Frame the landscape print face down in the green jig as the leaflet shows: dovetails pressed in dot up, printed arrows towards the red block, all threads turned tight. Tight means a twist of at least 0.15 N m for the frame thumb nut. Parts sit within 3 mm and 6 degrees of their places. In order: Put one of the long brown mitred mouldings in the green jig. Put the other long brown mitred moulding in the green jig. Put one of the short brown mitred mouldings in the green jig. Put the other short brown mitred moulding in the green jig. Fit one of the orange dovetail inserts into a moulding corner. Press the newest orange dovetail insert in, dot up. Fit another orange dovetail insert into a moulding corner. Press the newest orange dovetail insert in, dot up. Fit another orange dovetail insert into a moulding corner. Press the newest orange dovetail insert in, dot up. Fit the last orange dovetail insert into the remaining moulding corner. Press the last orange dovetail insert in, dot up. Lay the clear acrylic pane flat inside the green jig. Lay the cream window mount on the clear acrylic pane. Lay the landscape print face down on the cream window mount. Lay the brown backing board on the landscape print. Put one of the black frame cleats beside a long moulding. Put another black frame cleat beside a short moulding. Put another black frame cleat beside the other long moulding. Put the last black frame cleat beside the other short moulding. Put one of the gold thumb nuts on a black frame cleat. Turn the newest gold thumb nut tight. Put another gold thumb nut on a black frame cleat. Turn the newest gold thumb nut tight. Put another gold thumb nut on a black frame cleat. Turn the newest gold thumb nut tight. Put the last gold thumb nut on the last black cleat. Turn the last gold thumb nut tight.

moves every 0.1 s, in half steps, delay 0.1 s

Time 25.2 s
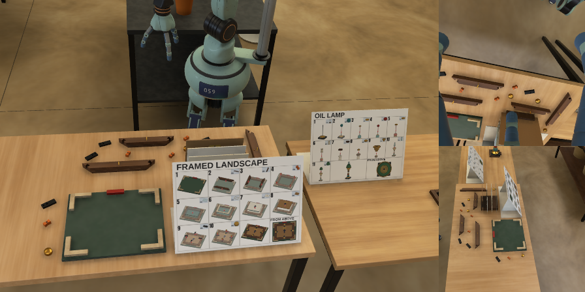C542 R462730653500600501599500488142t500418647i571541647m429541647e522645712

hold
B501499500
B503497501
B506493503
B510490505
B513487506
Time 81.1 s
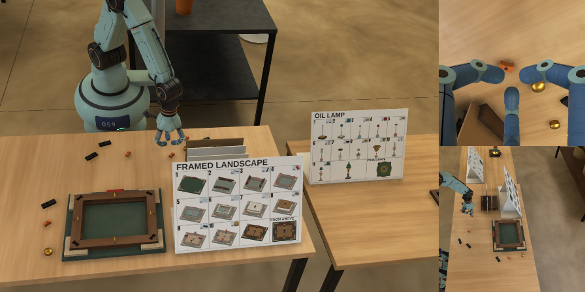C542 R476787572500600500572500570019t500482633i515509632m485509632e434658610

R539506557501490499500
R536508554500490500500
R535510553500490500500
R529512541501494499500
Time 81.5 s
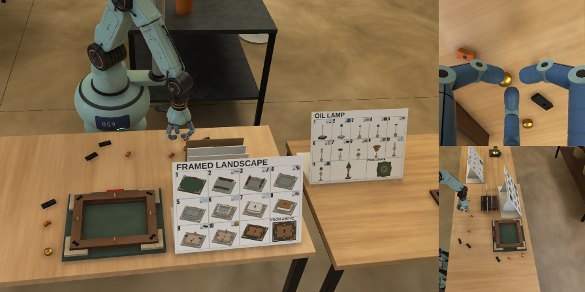C542 R484789585499600500566501575019t500482633i515509632m485509632e439658613

R521514530501496499500
R514516520500496500500
R510516513
R504512507
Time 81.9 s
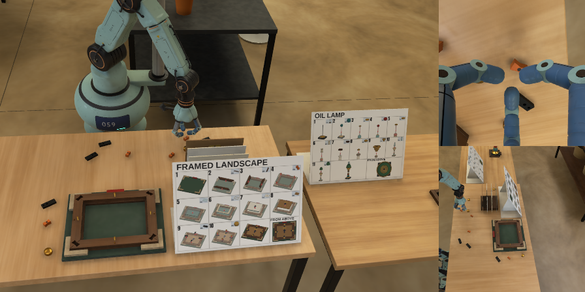C542 R489792592499600500563501578019t500482633i515509632m485509632e443659614

hold
hold
hold
R501516499
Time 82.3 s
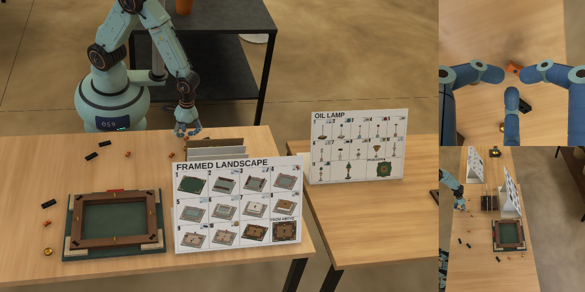C542 R490794593499600500563501578019t500482633i515509632m485509632e444660614

R501530499
R501532499
R499526499
R497514500
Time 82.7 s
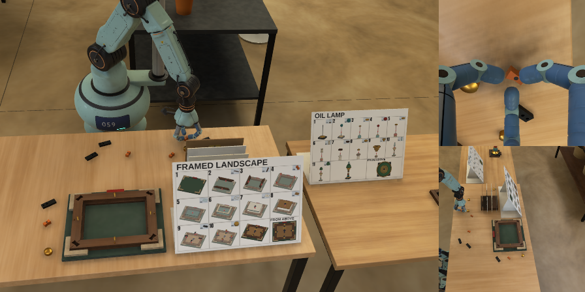C542 R490798593499600500563500578019t500482633i515509632m485509632e447662612

R499504501
hold
Rt500505500i496498500m504498500
hold
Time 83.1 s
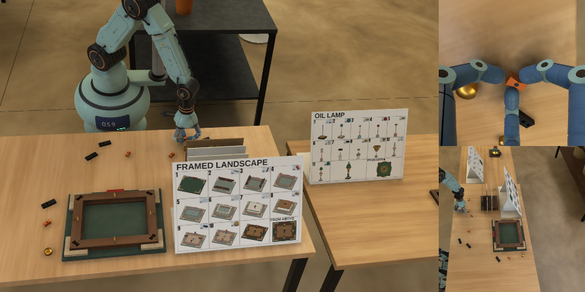C542 R490800593499600500563500578019t500482633i515509632m485509632e448663611

Rt500505500i496498500m504498500
Rt500504500i496497500m504498500
Rt500504500i496497500m504498500
Rt500500499i499500499m501499499
Rt500502497i495498496m505497496
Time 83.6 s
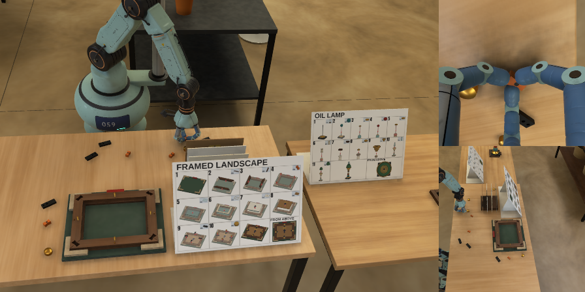C542 R490800593499600500563500578009t500489633i511506633m489506633e448663611

Rt500505496i491496493m509495493
Rt500507495i489495491m511494491
Rt500506496i489495492m511495492
Rt500505497
